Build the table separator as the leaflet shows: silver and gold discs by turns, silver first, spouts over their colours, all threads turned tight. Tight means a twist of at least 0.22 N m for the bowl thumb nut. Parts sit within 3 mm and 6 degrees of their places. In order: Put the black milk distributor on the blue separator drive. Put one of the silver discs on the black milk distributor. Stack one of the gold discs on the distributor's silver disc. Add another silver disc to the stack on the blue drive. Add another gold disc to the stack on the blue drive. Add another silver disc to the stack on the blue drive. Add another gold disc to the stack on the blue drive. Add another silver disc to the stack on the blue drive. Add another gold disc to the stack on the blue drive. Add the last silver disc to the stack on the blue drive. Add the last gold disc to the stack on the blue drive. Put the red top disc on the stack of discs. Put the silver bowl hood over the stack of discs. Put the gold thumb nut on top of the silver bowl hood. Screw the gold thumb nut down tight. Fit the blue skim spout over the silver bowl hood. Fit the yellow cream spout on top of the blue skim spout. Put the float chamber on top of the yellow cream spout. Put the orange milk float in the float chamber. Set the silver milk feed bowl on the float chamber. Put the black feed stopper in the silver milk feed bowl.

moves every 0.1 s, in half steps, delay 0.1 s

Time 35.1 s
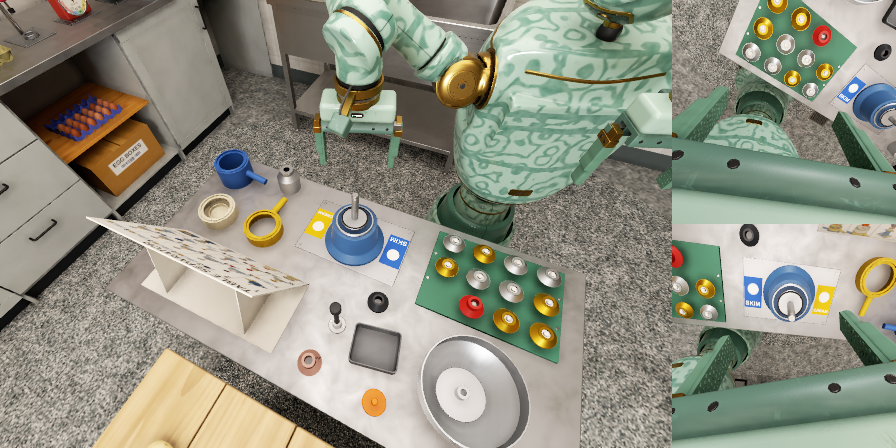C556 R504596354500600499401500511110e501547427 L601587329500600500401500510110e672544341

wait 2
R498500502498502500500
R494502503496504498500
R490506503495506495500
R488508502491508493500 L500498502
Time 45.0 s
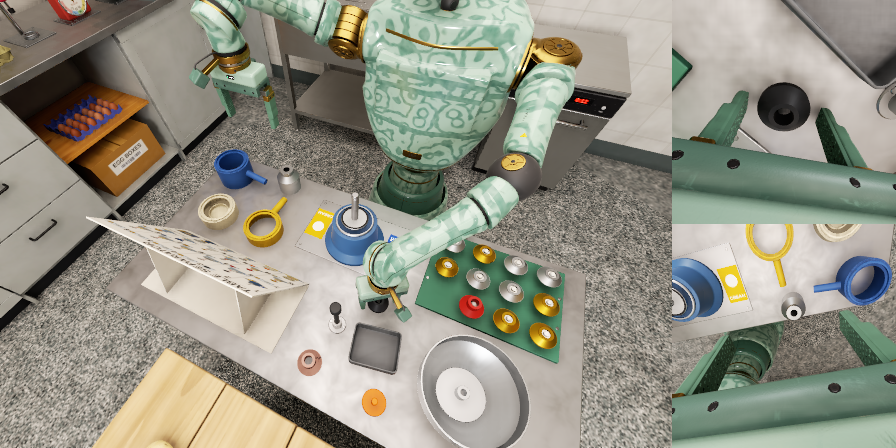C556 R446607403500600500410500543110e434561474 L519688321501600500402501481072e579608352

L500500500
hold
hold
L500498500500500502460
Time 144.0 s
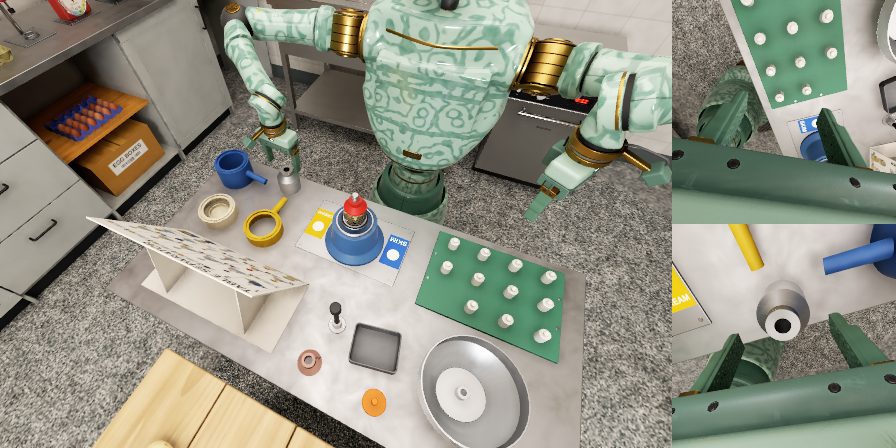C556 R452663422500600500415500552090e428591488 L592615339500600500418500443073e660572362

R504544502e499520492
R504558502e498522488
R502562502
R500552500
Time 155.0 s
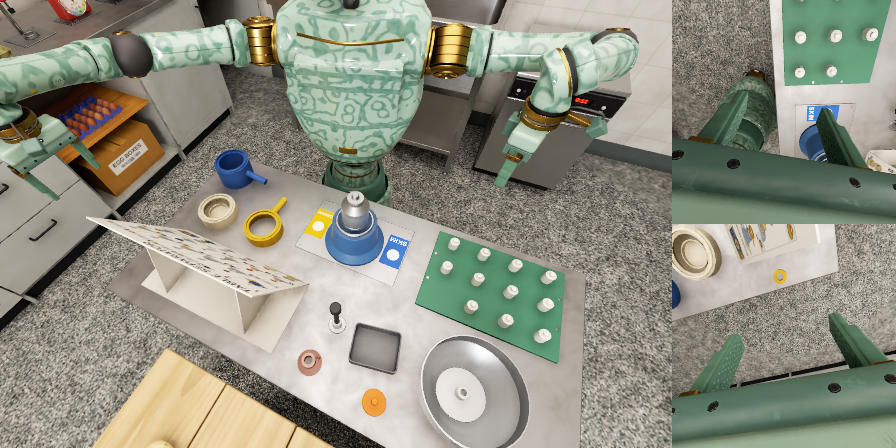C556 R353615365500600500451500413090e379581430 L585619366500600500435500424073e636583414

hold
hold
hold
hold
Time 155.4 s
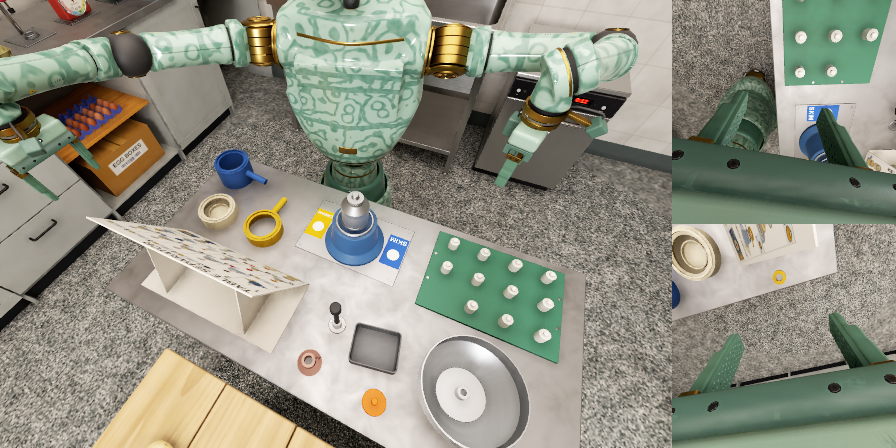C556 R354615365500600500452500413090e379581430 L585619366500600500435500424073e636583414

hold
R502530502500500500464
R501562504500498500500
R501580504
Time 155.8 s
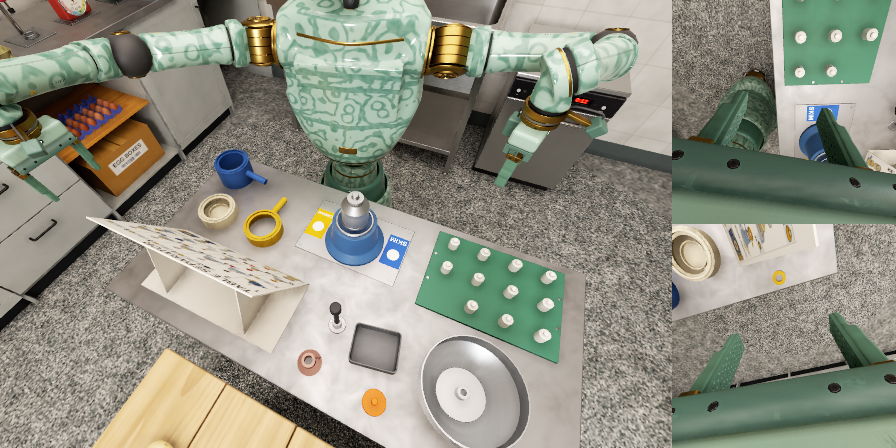C556 R354617365500600500452500413088e378583431 L585619365500600500435500424073e636583413

R503582504500498500500
R503584504500496500500
R503586504
R503588504498498500500
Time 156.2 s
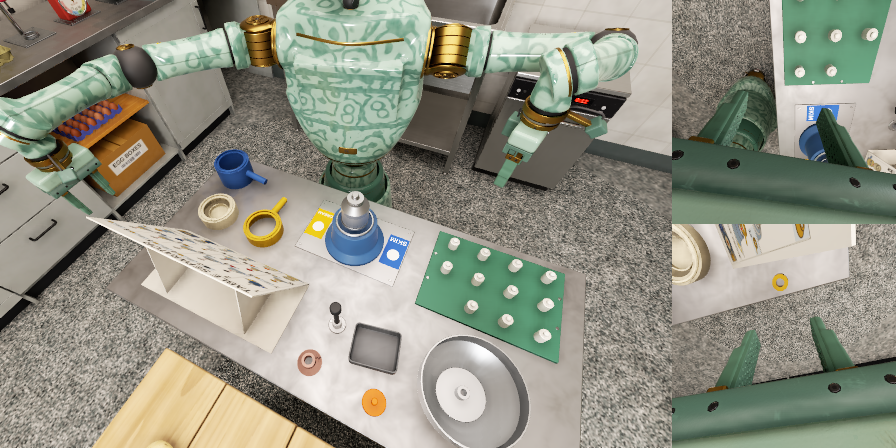C556 R354635366500600500453500412054e375591434 L585619365500600500435500424073e636583413

R503586504498496500500
R501584506
R501584504500498500500
R503584504500498500500
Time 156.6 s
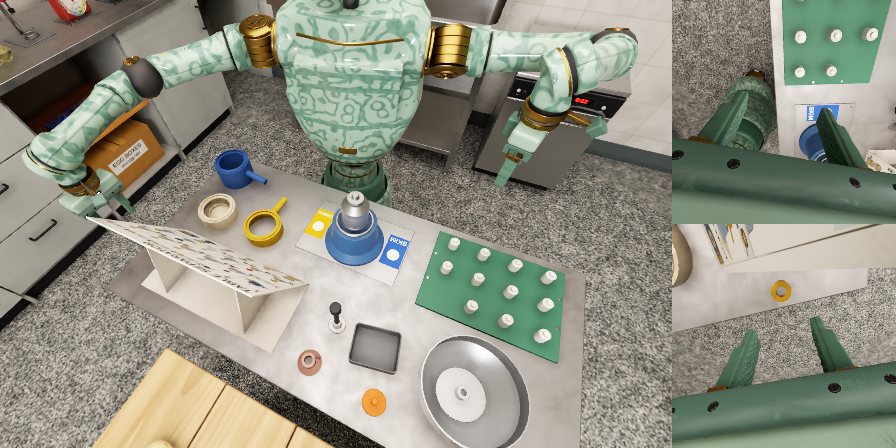C556 R355653366500600500455500411054e375600437 L585619365500600500435500424073e636583413

R503586504e504526499
R504578502
R504566500
R504538500
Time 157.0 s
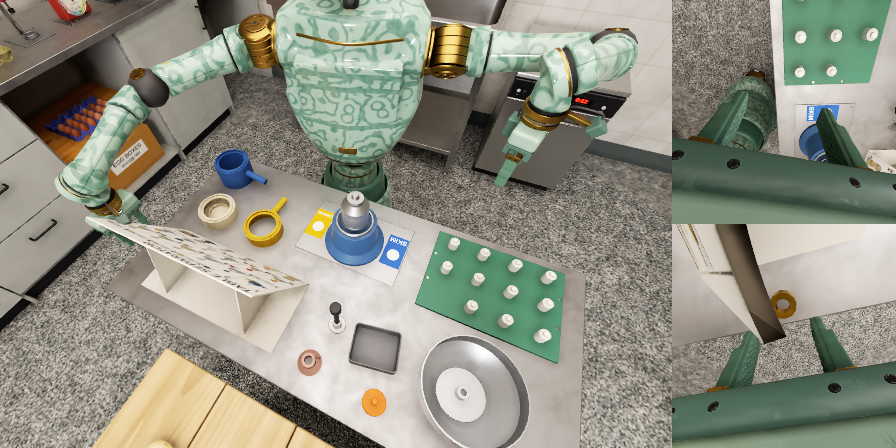C556 R356674367500600501456501410054e376606436 L585619365500600500435500424073e636583413

hold
hold
hold
R504518497
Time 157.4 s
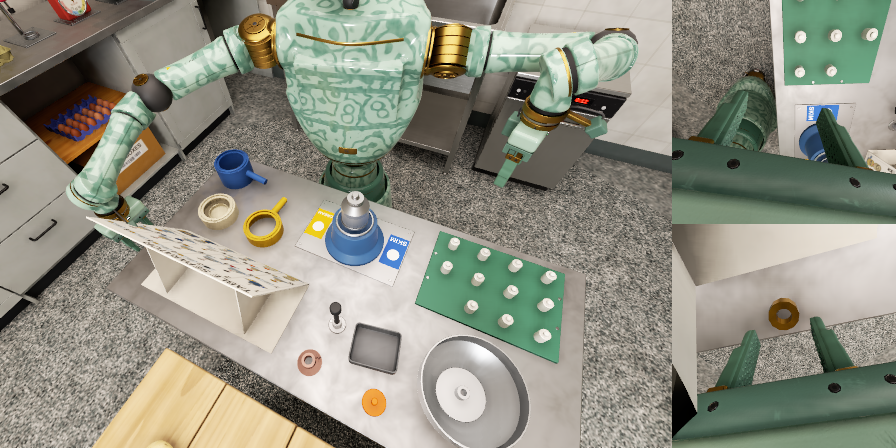C556 R356678367500600500456500410054e376608435 L585619366500600500435500424073e636583413

R509538493
R509542495
R504532499
R502518500
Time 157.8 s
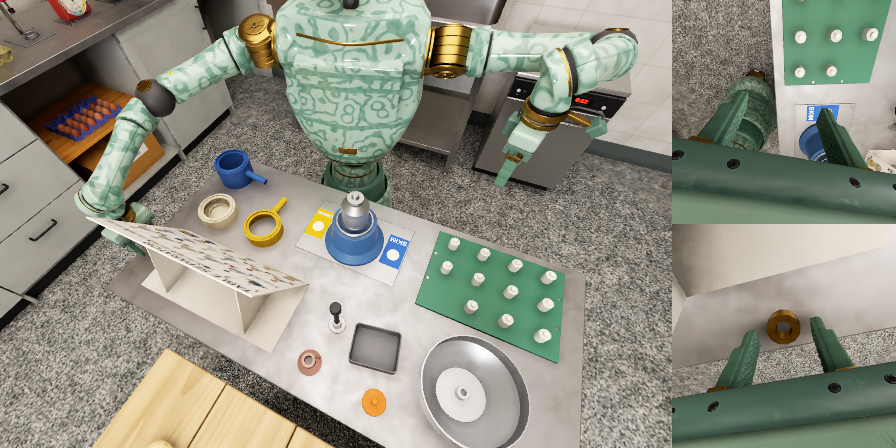C556 R357684366500600500456500410054e378611433 L585619365500600500435500424073e636583413

hold
hold
hold
R500498502500498500460
R500498500500498500460
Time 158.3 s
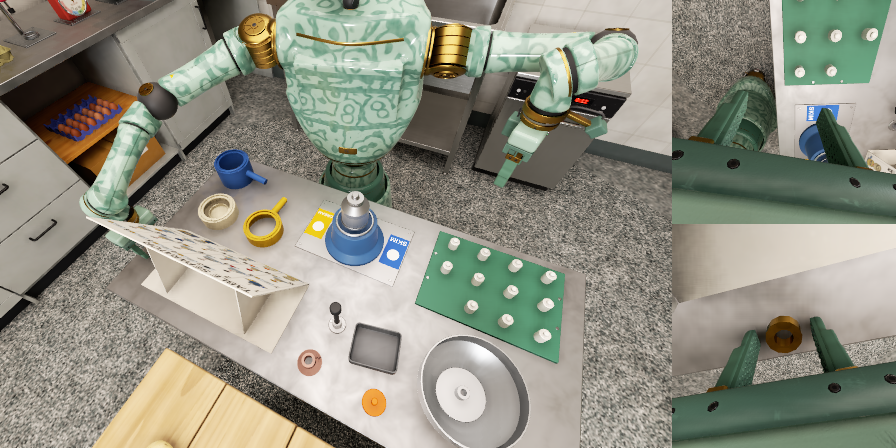C556 R358687366500600500456500410054e379612432 L585619365500600500435500424073e636583413

R500498500500500500460
R500500500500500500490
R499482506500500500490
R498450514500500500490
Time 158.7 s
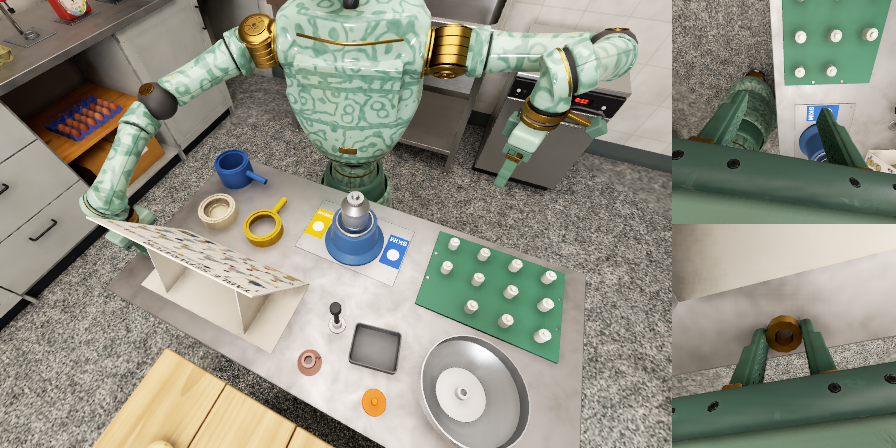C556 R358687366500600500457500410035e379612432 L585619365500600500435500424073e636583413

R500422528
R510410548
R521410559500498498500
R531412560500492498500
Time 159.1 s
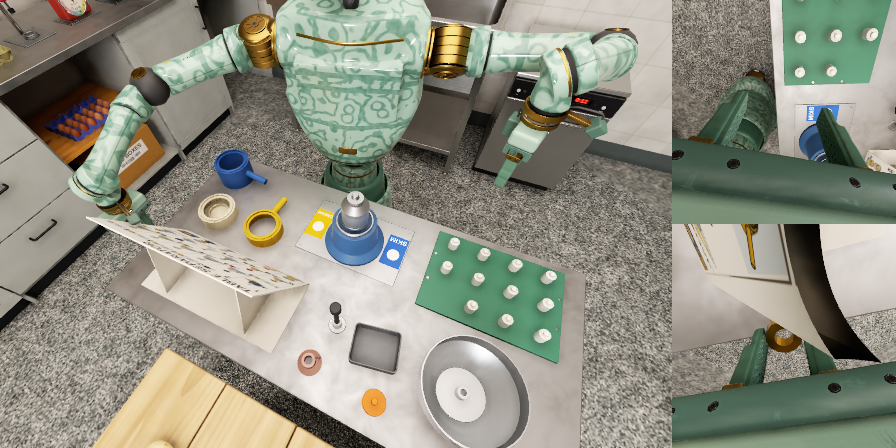C556 R358676370499600500457500410035e373605442 L585619365500600500435500424073e636583413

R550416553502482498500
R571426541502472498500
R585436533502466498500
R591440530502464498500
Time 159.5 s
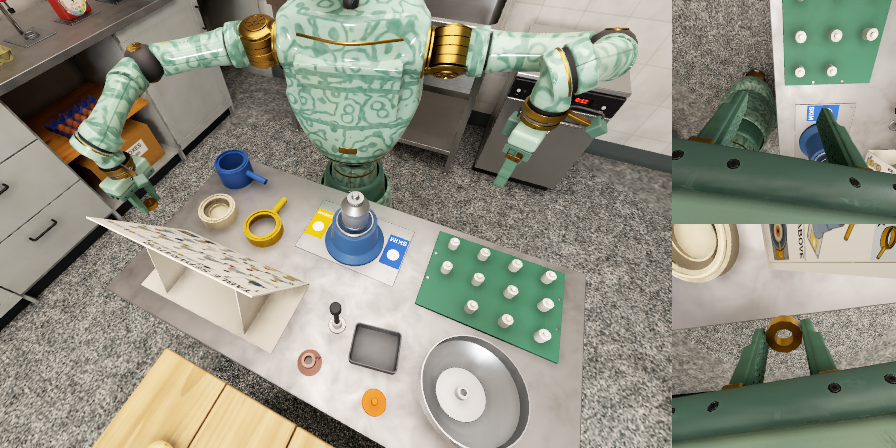C556 R368656383499600499468499405035e369599456 L585619366500600500435500424073e636583413

R595444526502462498500
R598448520502460498500
R601454513502460498500e503482476
R606460505502458498500
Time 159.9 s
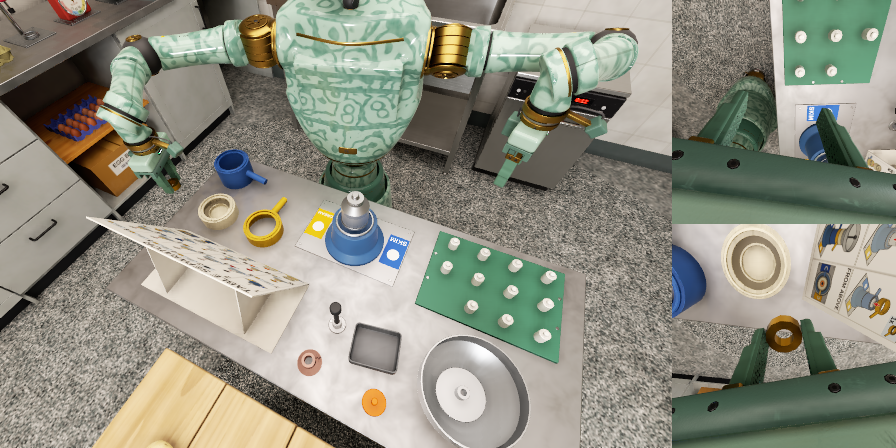C556 R388644388499600499496499400035e369596458 L585619366500600500435500424073e636583413

R607466497502456498500
R608476489500456498500
R609482483500454498500
R609488479500452498500
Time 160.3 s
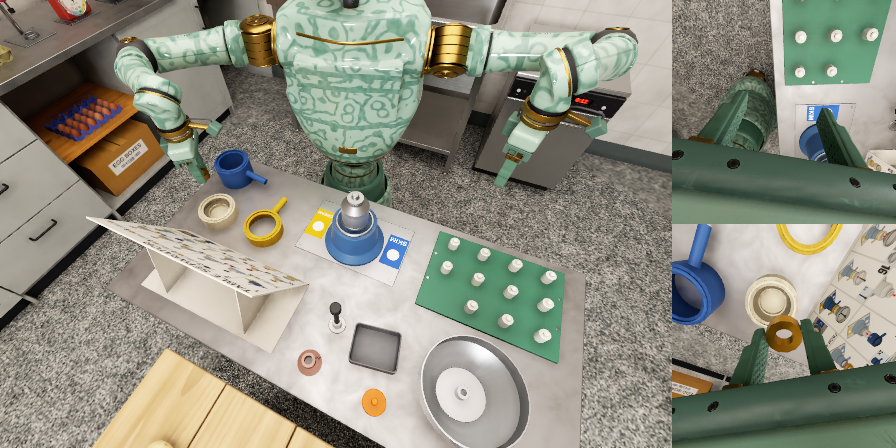C556 R411637387499600500528500404035e371593447 L585619365500600500435500424073e636583413

R610490477500454498500
R610490477500454498500
R608488475500454498500
R608488475498454498500
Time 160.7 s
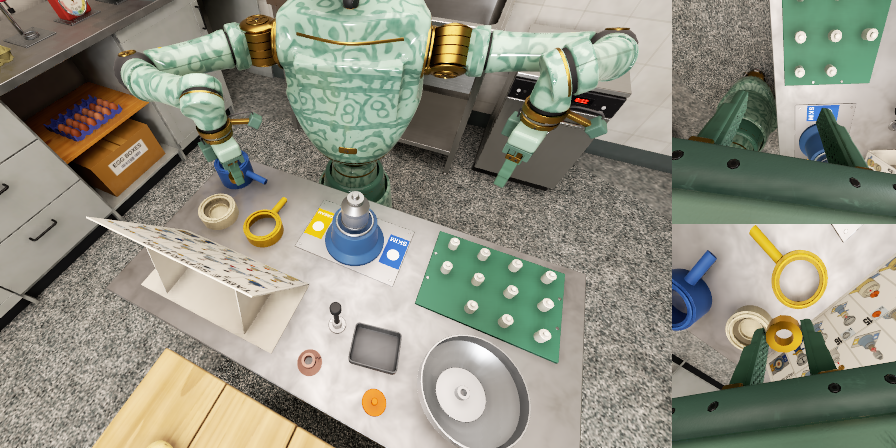C556 R432635383499600500556501417035e379592427 L585619365500600500435500424073e636583413

R608490475498456498500
R608490475498458498500
R608490475500458498500
R608490475498460498500
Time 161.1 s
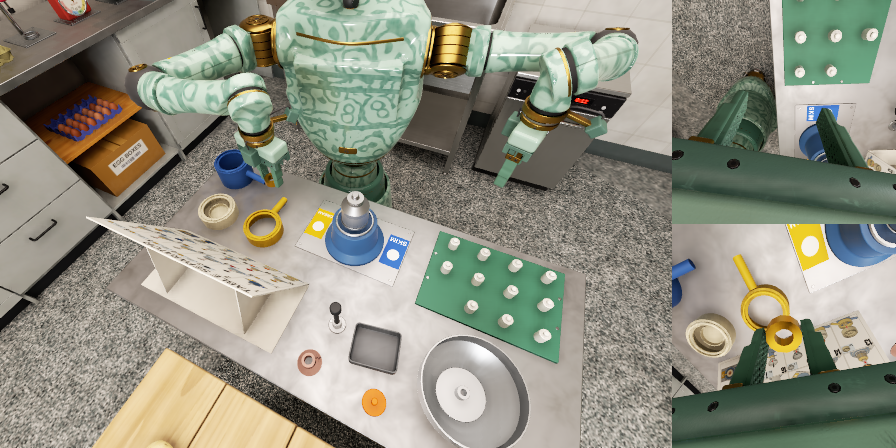C556 R459632377499600500582501443035e395590409 L585619365500600500435500424073e636583413

R610490476498462498500
R610490476498462498500
R609494479498464498500
R611500484498466498500e605518463
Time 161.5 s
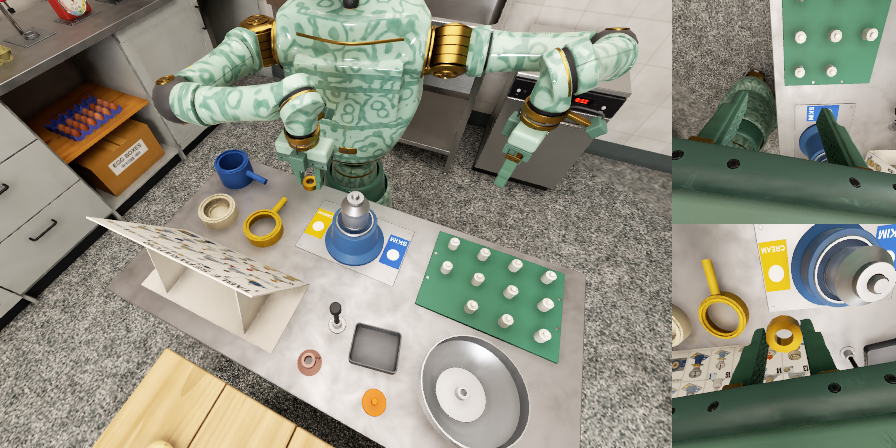C556 R482630372500600501595501470035e415590396 L585619365500600500435500424073e636583413

R602506491498472500500
R589512497498482500500
R560510502498492498500
R526504501
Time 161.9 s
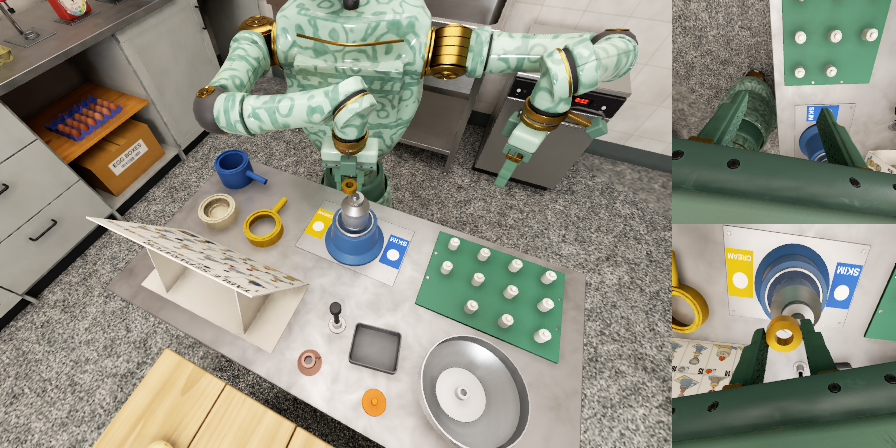C556 R504632370499600501600501490035e436592390 L585619365500600500435500424073e636583413

hold
hold
hold
R495508495
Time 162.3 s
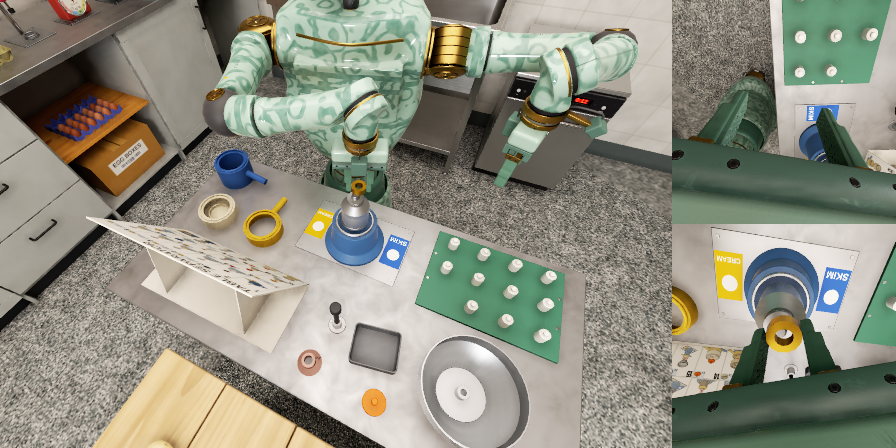C556 R507633370500600500600500491035e439593389 L585619365500600500435500424073e636583413

R487516490
R489518493
R496516498500504500500
R500510502500526500500
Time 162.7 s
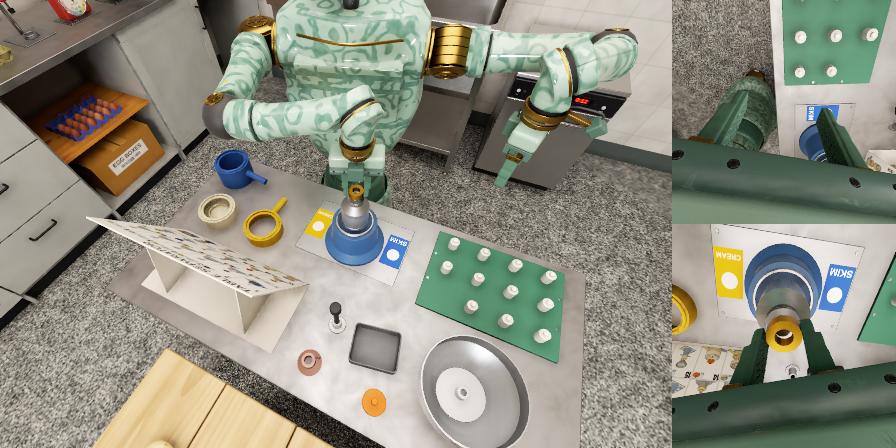C556 R506635368500600500600500491035e438596389 L585619365500600500435500424073e636583413

R502504500500554500500
R502502500500582500500
R502502500500600500500e496468501
R502502500500606502500
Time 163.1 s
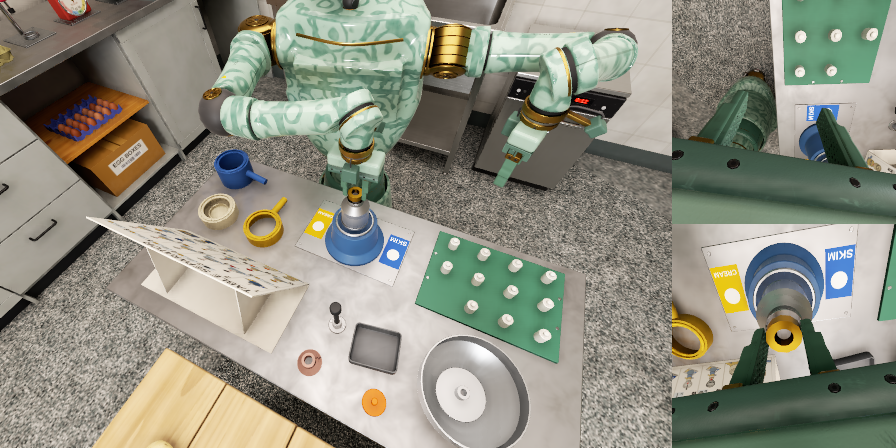C556 R505637368500600500589500455035e437592390 L585619366500600500435500424073e636583413

R502502500500606502500
R502502502502608502500
R500502502502608500500
R500502502502608500500
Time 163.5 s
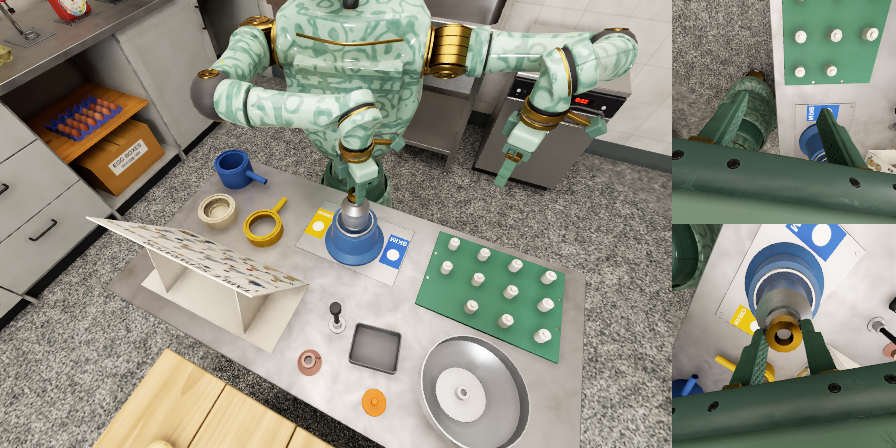C556 R505637368500600499539500408035e436583391 L585619366500600500435500424073e636583413

R502502502502606502500
R502502502502608502500
R502502502502606500500
R502502502502606500500
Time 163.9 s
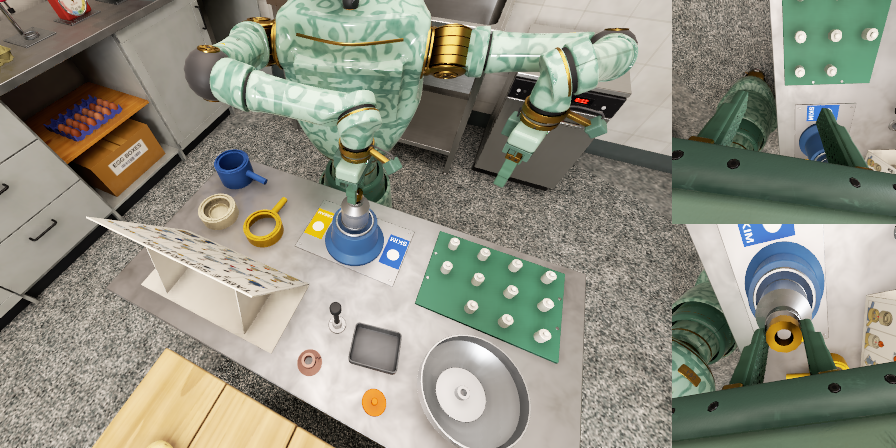C556 R505637368500600499460499409035e438573393 L585619366500600500435500424073e636583413

R500502502502606500500
R500502502502608500500
R502502502502608502500
R502502502502606502500
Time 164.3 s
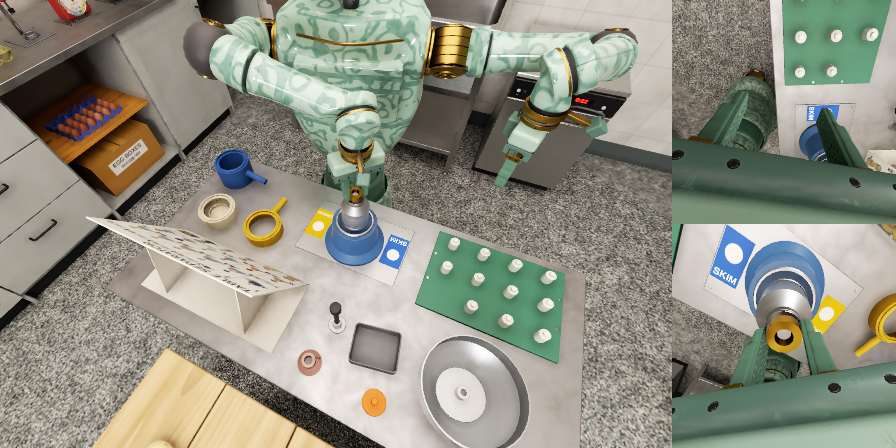C556 R505637368500600499406500467035e441563396 L585619366500600500435500424073e636583413

R502502502502604500500
R500502502500590502500e511484507
R500502502500568502500
R502502502502538500500
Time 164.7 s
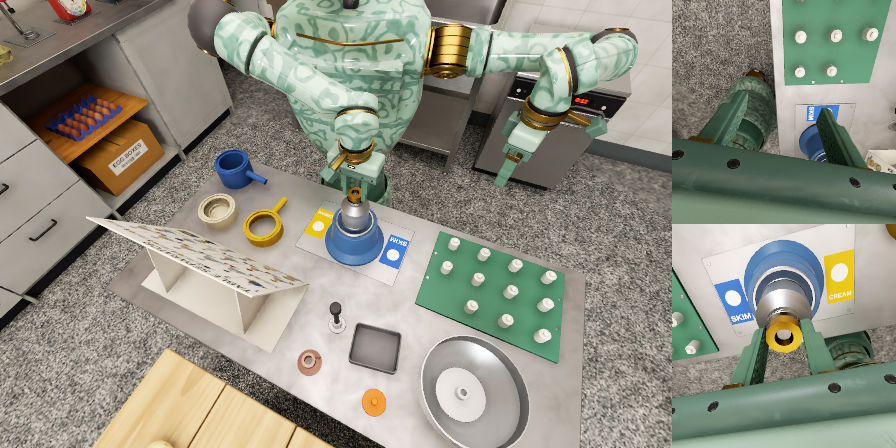C556 R505637368500600500413500550035e444556399 L585619366500600500435500424073e636583413

hold
hold
R502502502500472500513
R502502502500442500500
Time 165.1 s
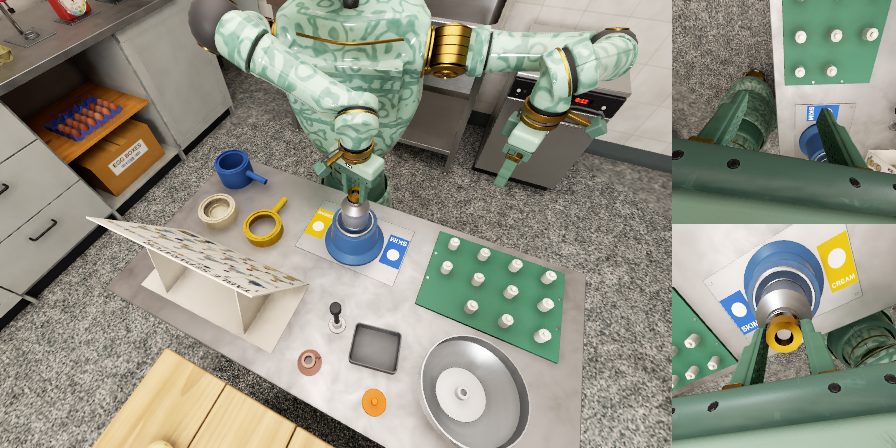C556 R505637368500600500423500564035e445555399 L585619366500600500435500424073e636583413

R500500500500416500500
R498498500500402500500
R500498502500394498500
R500500502500392498500
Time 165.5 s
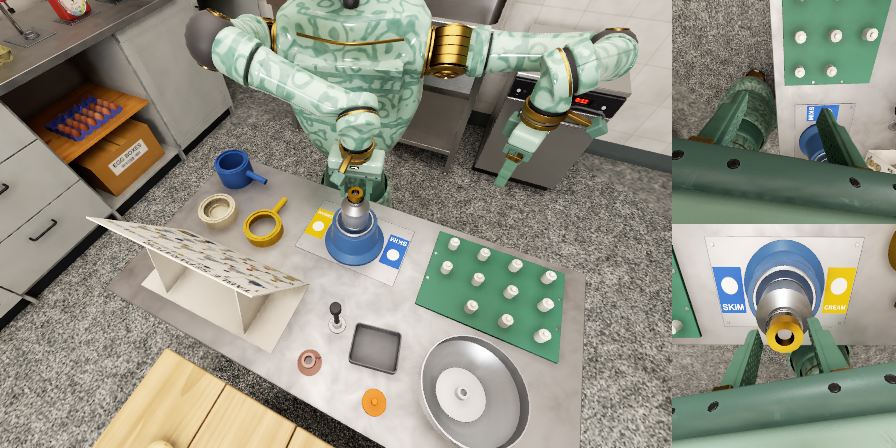C556 R506637368500600500401500512048e441562396 L585619365500600500435500424073e636583414

R500500500500392500500
R500500500498394500500
R500498500498394500500
R500500502500392500500
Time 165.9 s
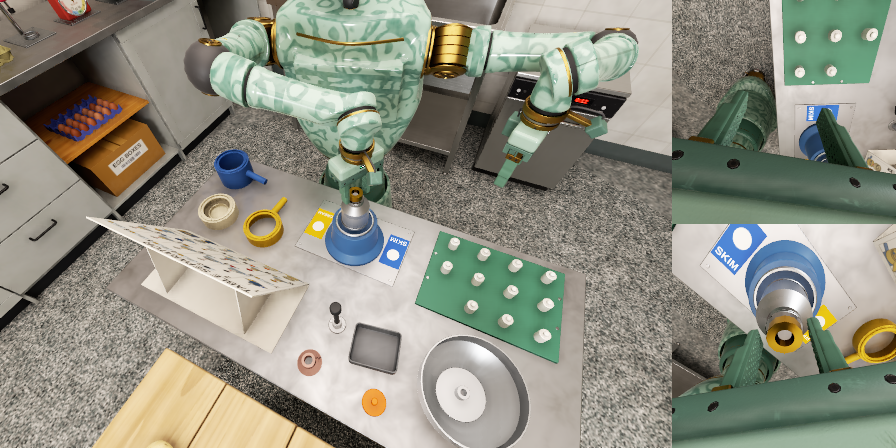C556 R506637368500600500423500436048e438572393 L585619365500600500435500424073e636583414

R500500502500394500500
R500500502500394498500
R500498502500392498500
R500500500498392500500
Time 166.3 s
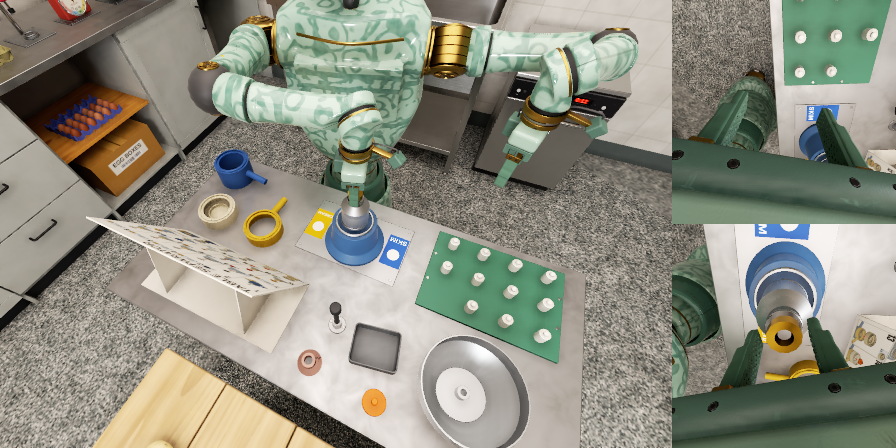C556 R505637368500600500493500400048e436582391 L585619365500600500435500424073e636583414

R502500500498394500500
R502500502500394500500
R500498502500394500500
R500498500498394498500e506548499
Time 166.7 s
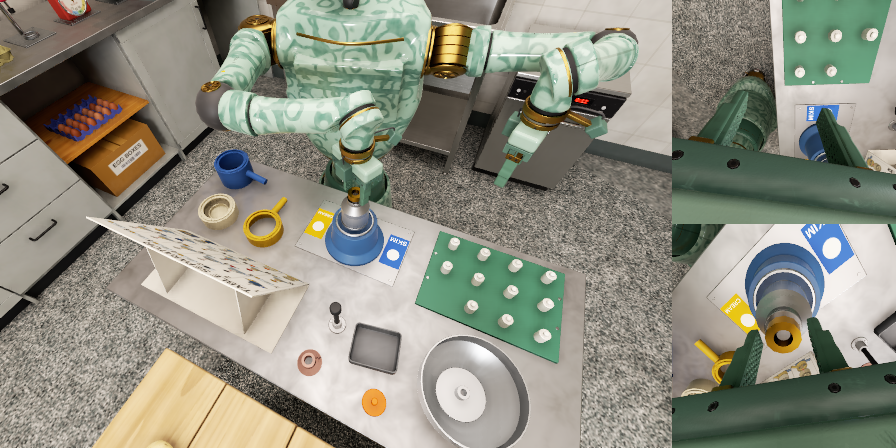C556 R506637368500600500560500420048e437591390 L585619365500600500435500424073e636583414

R500500500498394498500
R500500502500394500500
R500500502500392500500
R500500502498392498500
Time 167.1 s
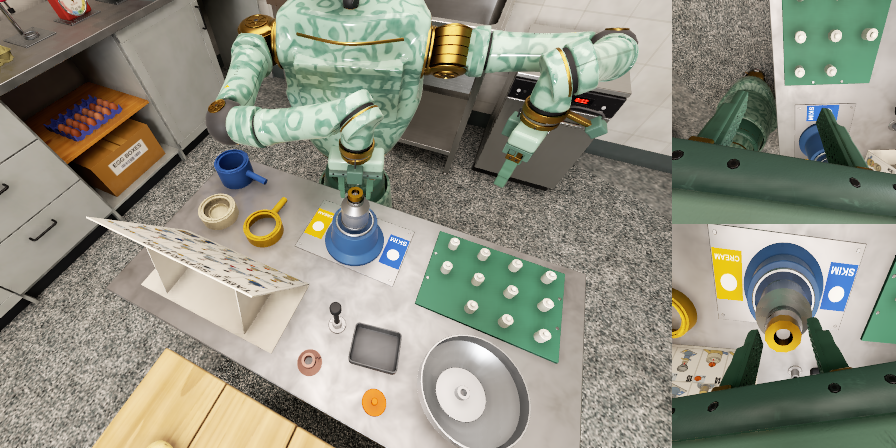C556 R505637368500600500600500499048e438600390 L585619365500600500435500424073e636583413

R500500500498394498500e506518501
R500500500500394500500e502500500
R500498502500394500500e500496500
R500498502500394500500e498496500
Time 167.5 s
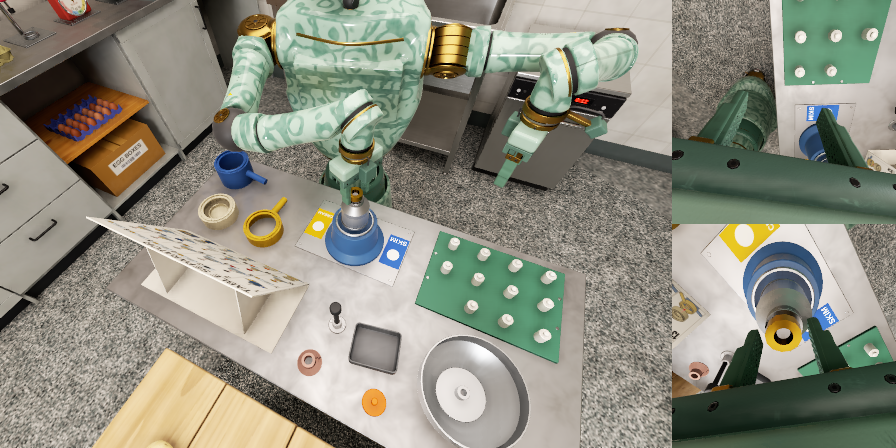C556 R506637368500600500569500572048e440604390 L585619365500600500435500424073e636583413

R500498502500394498500e502506500
R500500500500396498500e502510500
R500500500498412498500
R500498502498432500500
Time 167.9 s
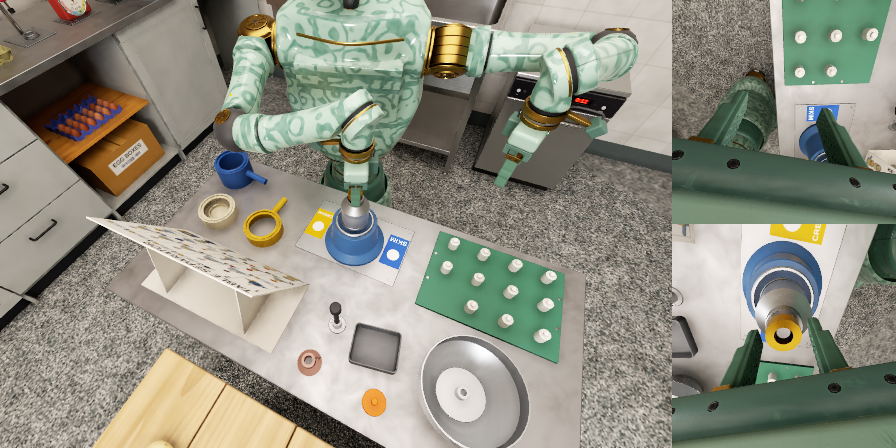C556 R506637368500600501506499600048e440605390 L585619365500600500435500424073e636583413

R500498502500462500500
R500500500500488500500
R500500500
hold
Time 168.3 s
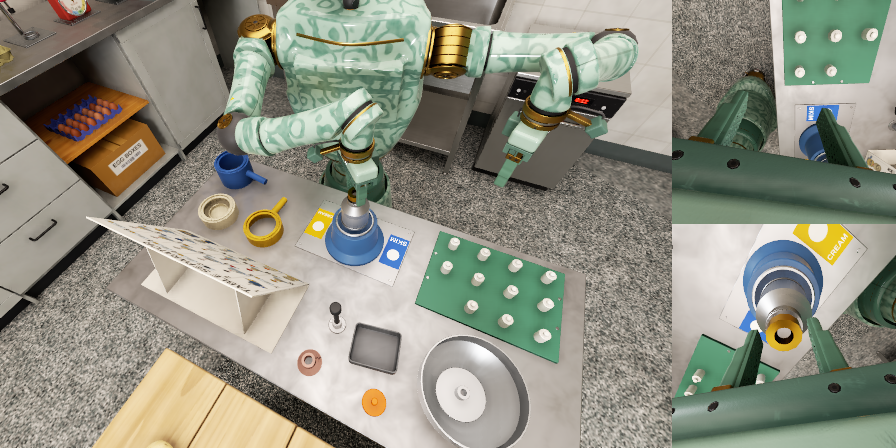C556 R506637368500600500465500594048e441607390 L585619365500600500435500424073e636583413

R500498502500500500460
R498498502500500500460
R498498502500504500460
R498500500500528500500
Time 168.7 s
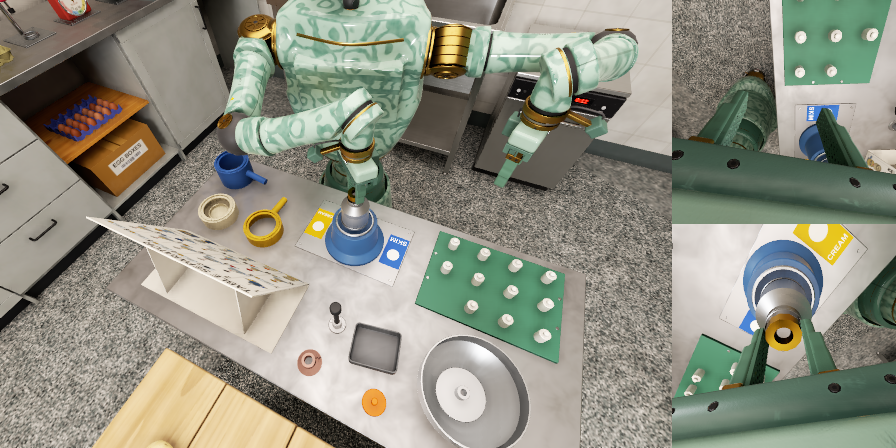C556 R506637368500600500465500594035e441607390 L585619365500600500435500424073e636583413

R498500500500554502500
R498500500500582502500
R498500502500600500500
R498500502502608502500
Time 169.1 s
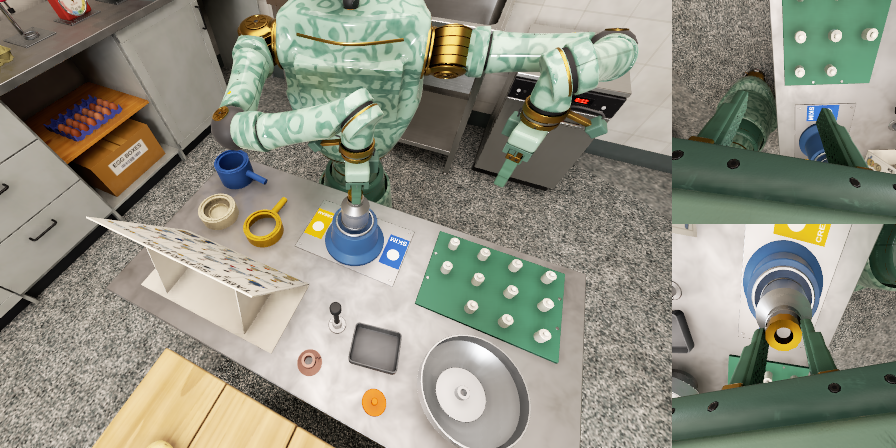C556 R506637368500600500511500599035e439603390 L585619366500600500435500424073e636583413

R498500502502608502500
R498500502502608502500e492460501
R498500504502608502500
R498500504502610502500
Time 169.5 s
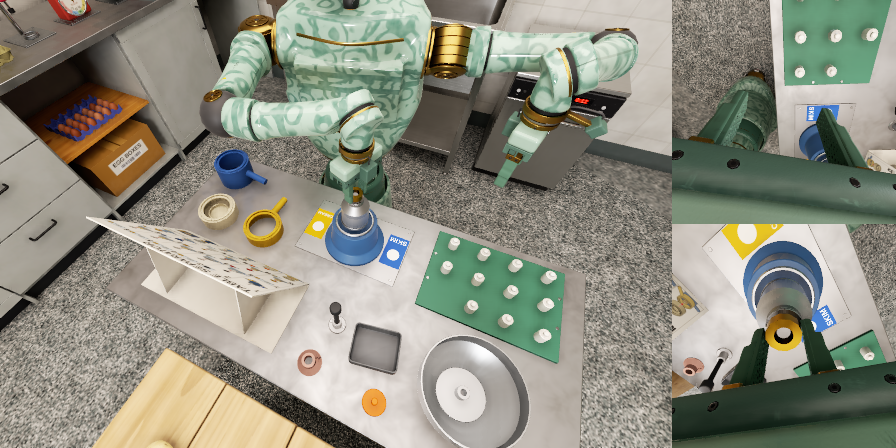C556 R506637368500600500580500561035e437594390 L585619365500600500435500424073e636583413

R498500504502608502500
R500500504502608502500
R500500504502608502500
R500500504502608502500
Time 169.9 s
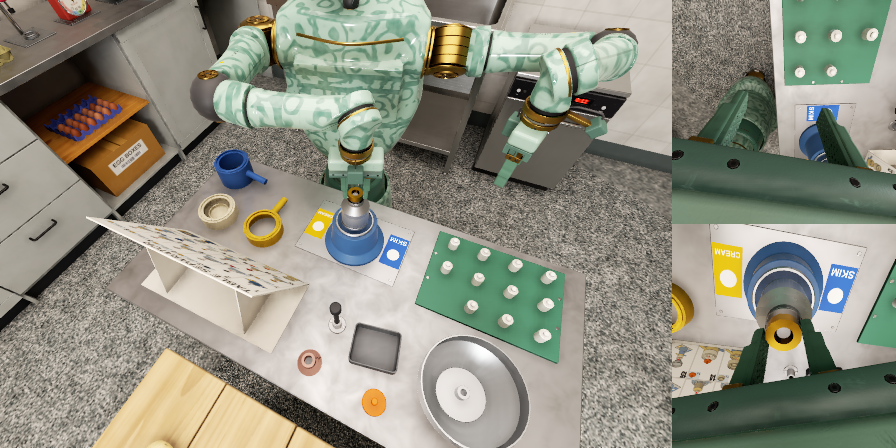C556 R505637368500600500600500493035e436584390 L585619365500600500435500424073e636583413

R500500504502608502500
R500500504502606502500
R500500504502606502500
R502500502502608502500
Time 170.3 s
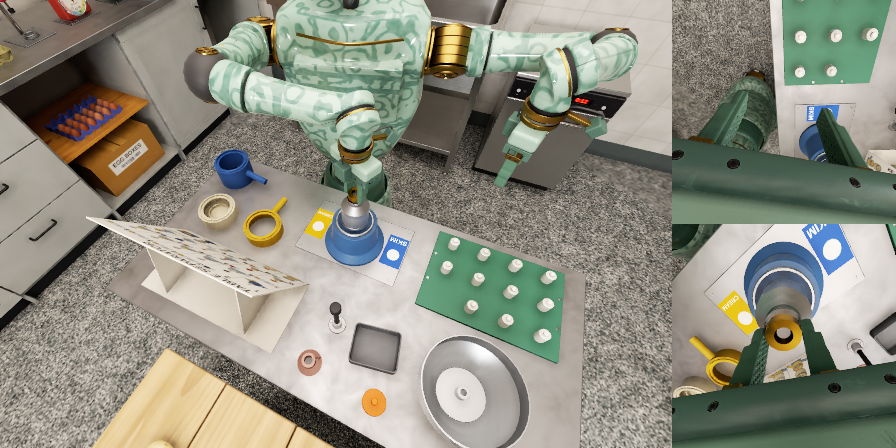C556 R505637368500600499556499417035e437575392 L585619365500600500435500424073e636583413

R502500502504608502500
R502500502502606500500
R502500502502606500500
R502500502502608500500
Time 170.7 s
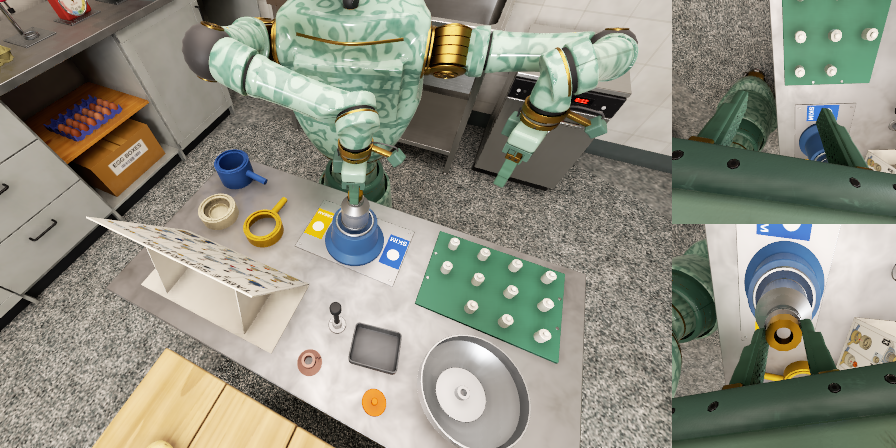C556 R505637368500600499479499402035e439565395 L585619366500600500435500424073e636583413

R500500500502608500500e526456519
R500500500502608502500e520470515
R500500500502608502500e511486507
R500500500500606500500e506494503
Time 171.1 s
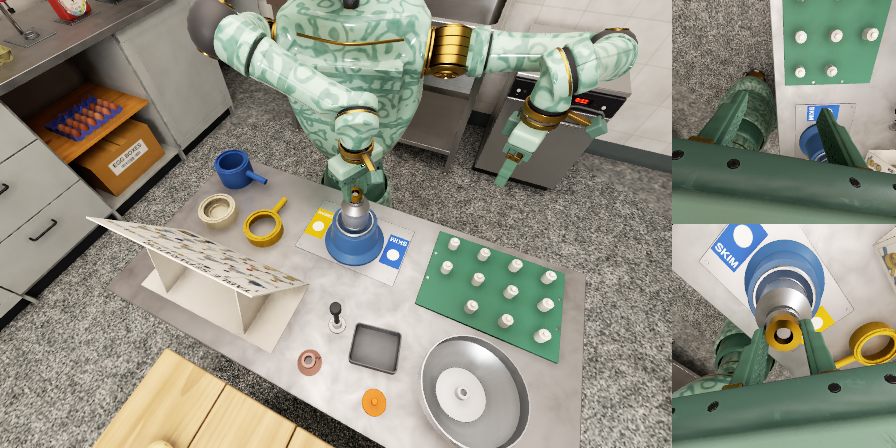C556 R505637368500600500414500449035e444557398 L585619366500600500435500424073e636583413

R500500498500606500500e496504498
R500500498500606502500e497508496
R498500498500604502500e500500500
R498500498500590502500e504496502
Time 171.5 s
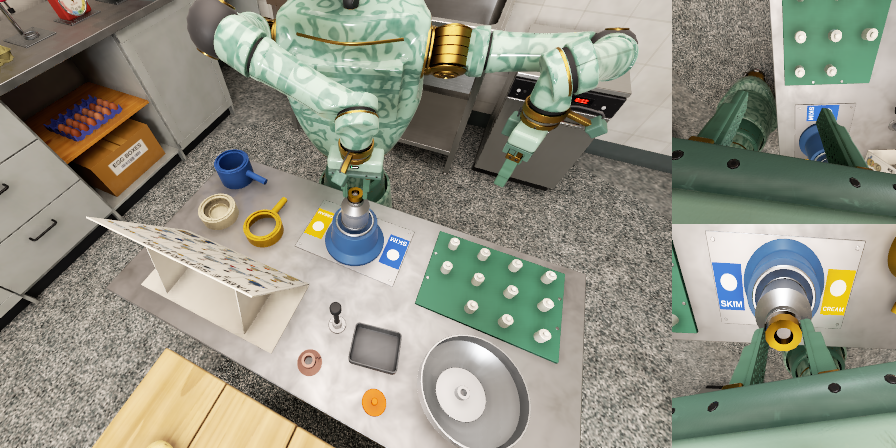C556 R506637368500600500404500526035e444557399 L585619366500600500435500424073e636583413

R498500500500568502500e500500500
R498500500500538502500
hold
hold
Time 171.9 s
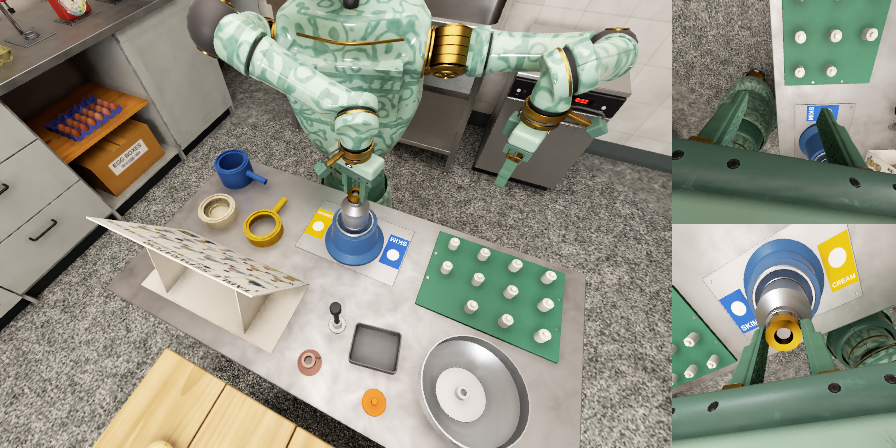C556 R506637368501600500423501564035e444557399 L585619366500600500435500424073e636583414

hold
R498500500500472502513
R498500500500442500500
R498500500500420500500
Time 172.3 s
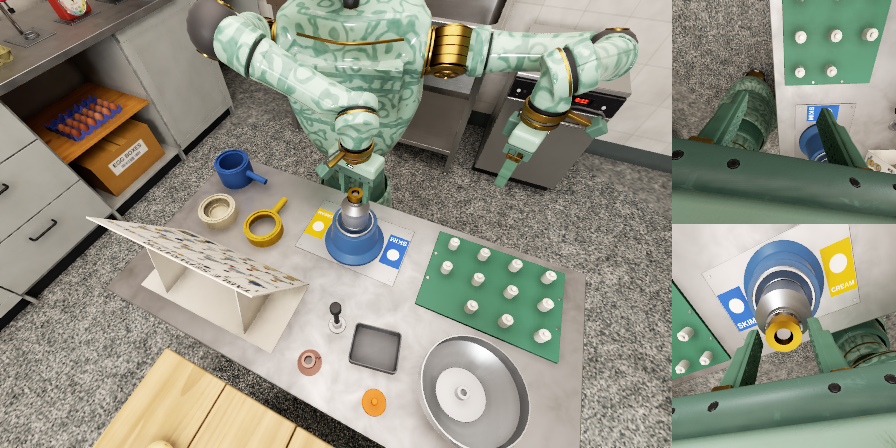C556 R505637368500600500415500552048e444557398 L585619366500600500435500424073e636583413

R500498500500402500500
R500498502500394500500
R500500502500392500500
R500500502500394500500
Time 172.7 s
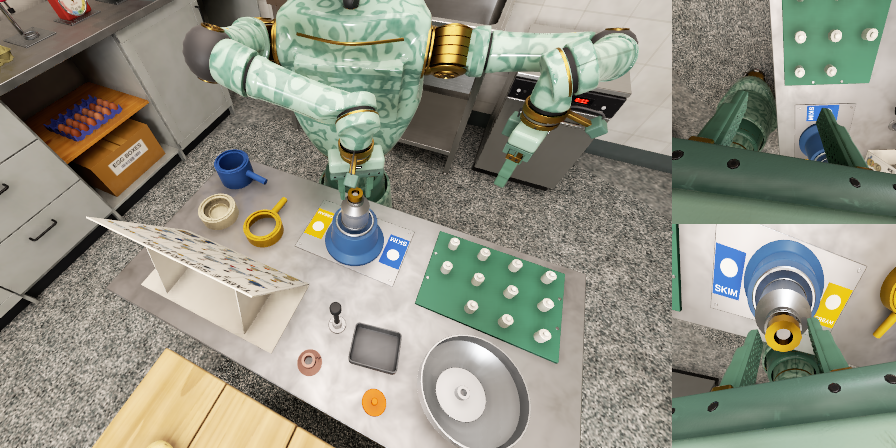C556 R505637368500600500402500481048e439566395 L585619365500600500435500424073e636583413

R500500500500394498500
R500500500500394498500
R500500502498394500500
R502500502498392500500
